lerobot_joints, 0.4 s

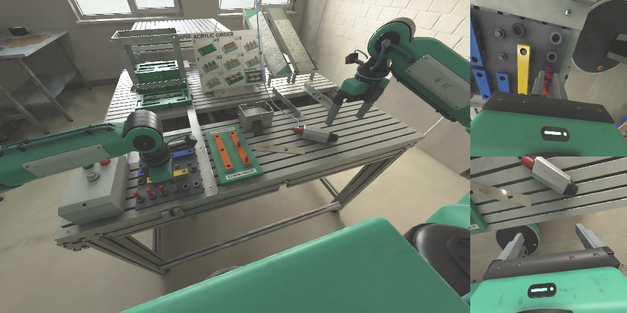R joints 80 82 -56 112 -83 112 -150, 449 -491 181, 0 -1 -100, 0 -100 1, 110. L joints 87 32 -85 120 89 -94 -1, 455 79 50, 0 0 -100, -100 -2 0, 18. Torso joints 491. Camera 130 -25 481, 65 -20 -74, -30 -95 0
{"right_j1.pos": 79.7, "right_j2.pos": 82.4, "right_j3.pos": -56.3, "right_j4.pos": 111.7, "right_j5.pos": -82.8, "right_j6.pos": 112.1, "right_j7.pos": -149.8, "right_grip.pos": 100, "left_j1.pos": 86.5, "left_j2.pos": 32.4, "left_j3.pos": -84.8, "left_j4.pos": 120.4, "left_j5.pos": 88.9, "left_j6.pos": -94.4, "left_j7.pos": -1.1, "left_grip.pos": 16, "t1.pos": 491.0}

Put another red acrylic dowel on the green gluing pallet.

{"right_j1.pos": 79.7, "right_j2.pos": 82.4, "right_j3.pos": -56.3, "right_j4.pos": 111.7, "right_j5.pos": -82.8, "right_j6.pos": 112.1, "right_j7.pos": -149.8, "right_grip.pos": 100, "left_j1.pos": 87.2, "left_j2.pos": 32.3, "left_j3.pos": -84.3, "left_j4.pos": 120.4, "left_j5.pos": 89.8, "left_j6.pos": -95.0, "left_j7.pos": -1.0, "left_grip.pos": 0, "t1.pos": 491.1}
